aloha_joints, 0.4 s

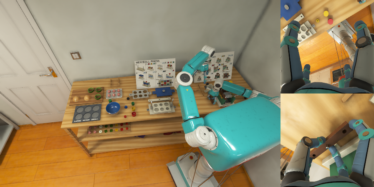R joints 35 39 -40 88 51 -92 143, 458 -282 44, 0 -1 -100, -24 -97 1, 14, tips 0 -14 123, 61 0 123, 0 14 124, -61 0 123. L joints 109 16 -71 59 -75 99 -23, 468 -40 417, 1 0 -100, -1 -100 0, 126, tips 0 73 123, 73 0 123, 0 -73 123, -73 0 123. Torso joints 597. Base. Camera -182 633 1211, 62 -19 -76, -34 -94 -4
[1.909, 0.281, -1.245, 1.030, -1.307, 1.733, -0.405, 1.00, 0.000, 0.073, 0.123, 0.073, 0.000, 0.123, 0.000, -0.073, 0.123, -0.073, 0.000, 0.123, 0.609, 0.680, -0.703, 1.544, 0.896, -1.613, 2.496, 0.11, 0.000, -0.014, 0.123, 0.061, 0.000, 0.123, 0.000, 0.014, 0.124, -0.061, 0.000, 0.123, 0.597, 0.000, 0.000, 0.000]

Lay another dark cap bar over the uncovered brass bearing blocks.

[1.909, 0.281, -1.245, 1.029, -1.307, 1.733, -0.405, 1.00, 0.000, 0.073, 0.123, 0.073, 0.000, 0.123, 0.000, -0.073, 0.123, -0.073, 0.000, 0.123, 0.635, 0.802, -0.585, 1.723, 1.022, -1.785, 2.528, 0.00, 0.000, 0.000, 0.116, 0.033, 0.000, 0.122, 0.000, -0.005, 0.112, -0.033, 0.000, 0.122, 0.597, 0.000, 0.000, 0.000]
